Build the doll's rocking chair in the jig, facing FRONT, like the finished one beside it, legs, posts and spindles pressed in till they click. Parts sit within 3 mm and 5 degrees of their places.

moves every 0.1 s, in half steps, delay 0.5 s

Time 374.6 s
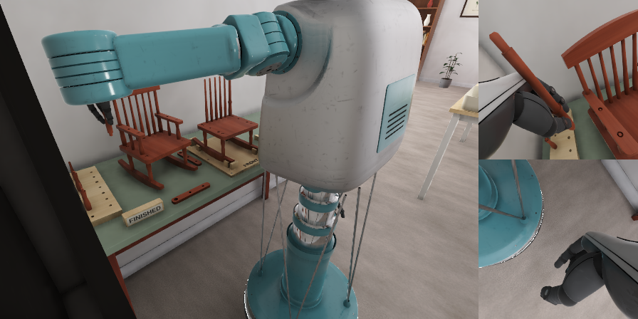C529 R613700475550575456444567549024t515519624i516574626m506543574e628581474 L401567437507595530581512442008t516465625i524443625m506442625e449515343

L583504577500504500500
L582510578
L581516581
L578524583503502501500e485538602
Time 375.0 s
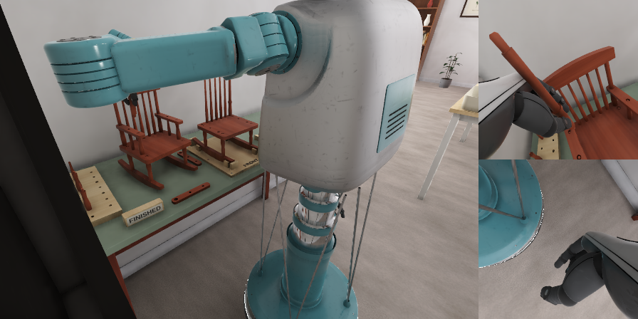C529 R613700475550575456444567549024t515519624i516574626m506543574e628581474 L417558452507595531579514440008t516465625i524443625m506442625e445517350

L572532582e495536603
L562544584501502502500e503540600
L553554585502504503500
L544564583502506503500
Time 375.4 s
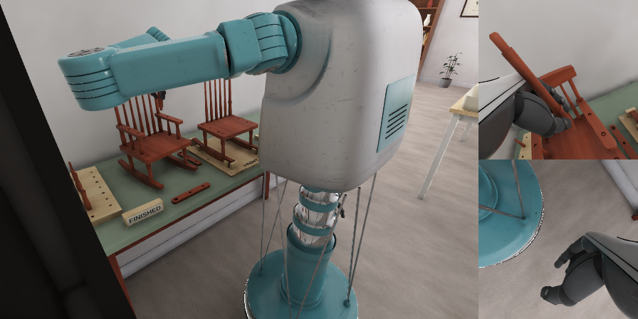C529 R613700475550575456444567549024t515519624i516574626m506543574e628581474 L435558468507595531578514439008t516465625i524443625m506442625e439524366

L537568576502506503500
L528562565502506503500
L519550552504504502500
L509530528
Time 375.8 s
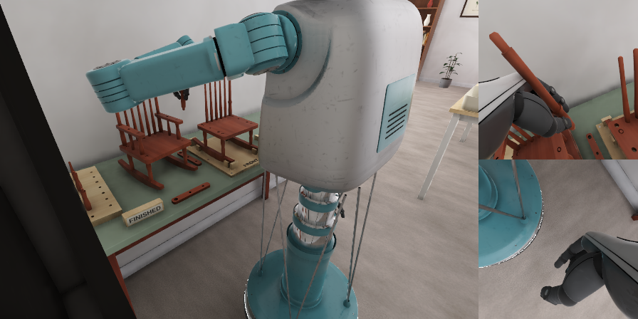C529 R613700475550575456444567549024t515519624i516574626m506543574e628581474 L450564486507595532577515439008t516465625i524443625m506442625e437532388

L501510509501502502500
hold
hold
hold
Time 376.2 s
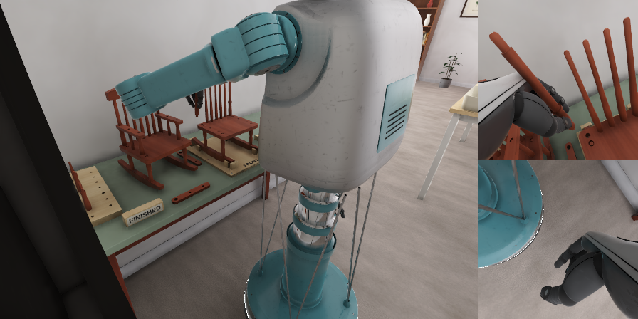C529 R613700475550575456444567549024t515519624i516574626m506543574e628581474 L458578502506594533574518436008t516465625i524443625m506442625e443542404

L511514488502498503500t501486495i498506498m500508496e501504494
L522524479502498506500t501485495i498507498m500509496
L517522482
L506512494
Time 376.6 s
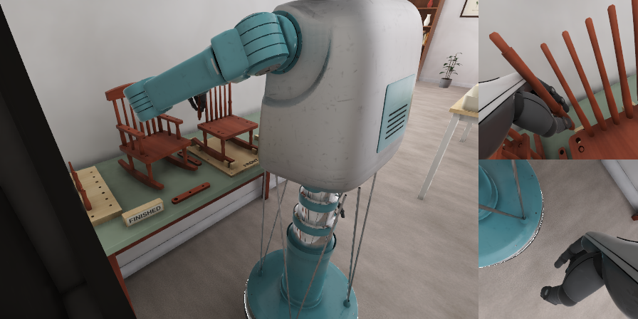C529 R613700475550575456444567549024t515519624i516574626m506543574e628581474 L460581506505594533573519435008t516465625i524443625m506442625e444544406

L501506497
L502504496
L502504496
hold
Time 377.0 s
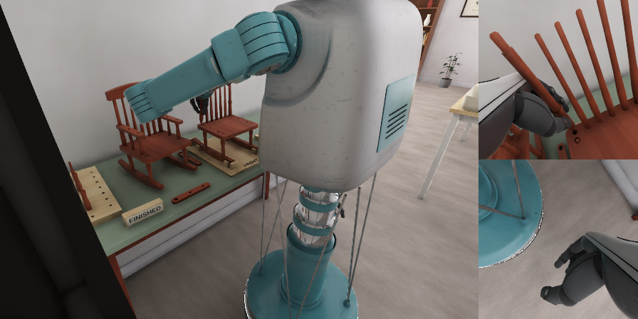C529 R613700475550575456444567549024t515519624i516574626m506543574e628581474 L462584503503594534573521435007t516465624i524443626m506442625e445545405

L499502503494500494500
L494500506488500489500
L490502511485500484500
L490502511485500484500
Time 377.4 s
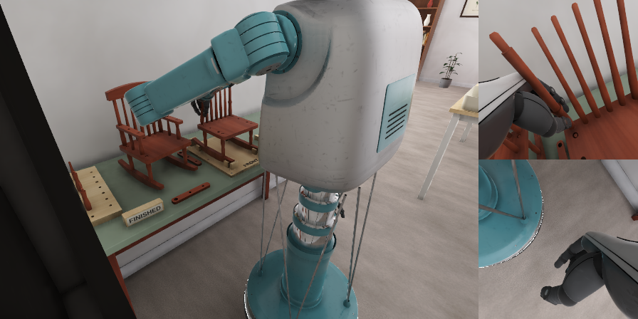C529 R613700475550575456444567549024t515519624i516574626m506543574e628581474 L463586502503594534573522435008t516465624i524443626m506441625e445546404

L492504510488500489500
L494506506490500492500
hold
hold
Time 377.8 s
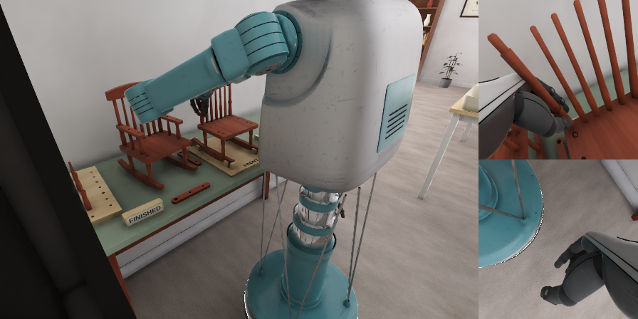C529 R613700475550575456444567549024t515519624i516574626m506543574e628581474 L462586503507595529574514435008t516465624i524443626m506441625e445545406

L500504500
hold
hold
L500506500
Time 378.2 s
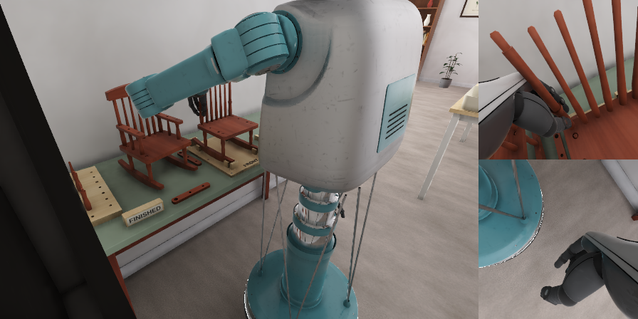C529 R613700475550575456444567549024t515519624i516574626m506543574e628581474 L461586504515597521575503434007t516465624i524443626m506442625e445543409

L500510500
L502512499
L502510499t500489497i499505498m500507497
Lt500496499i500502499m500503499
Lt500501500i500499500m500499500
L500508500t500501500i500498500m500498500
Lt500502500i499498500m500498500
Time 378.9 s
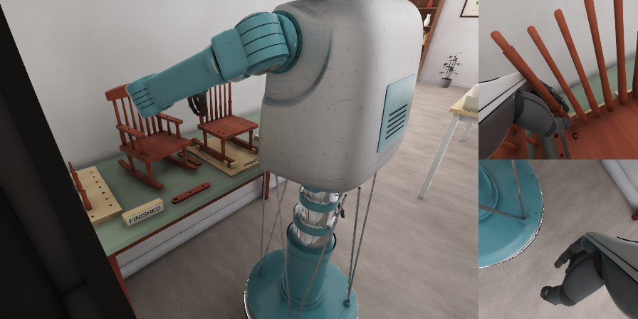C529 R613700475550575456444567549024t515519624i516574626m506543574e628581474 L461587504515597521575503434007t516465624i524443626m506442625e445543409

Lt500502500i500498500m500497500
Lt500505500i500493500m500495500
Lt500508500i500490500m500492500
Li500492500
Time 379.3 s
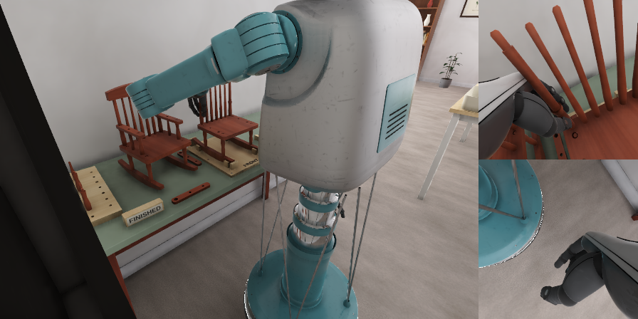C529 R613700475550575456444567549024t515519624i516574626m506543574e628581474 L461587504515597521575503434009t516466625i524442626m506441625e445543409

Li500496500
Lt499501500
hold
L499498498
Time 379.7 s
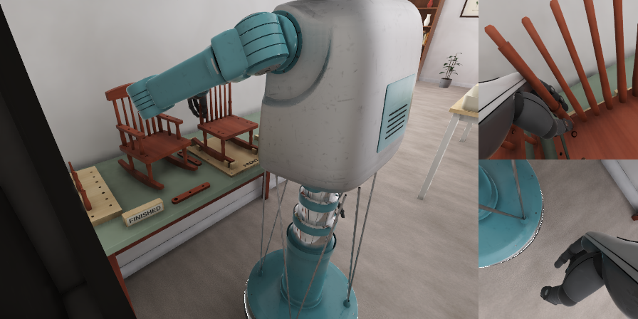C529 R613700475550575456444567549024t515519624i516574626m506543574e628581474 L461588504515597521575503434016t516469625i524438626m506437625e445544409

L493484490498500501500
L485466481495500503500
L481448474493500504500e481464489
L481436474493500504500e480456491
L485422481492500505500
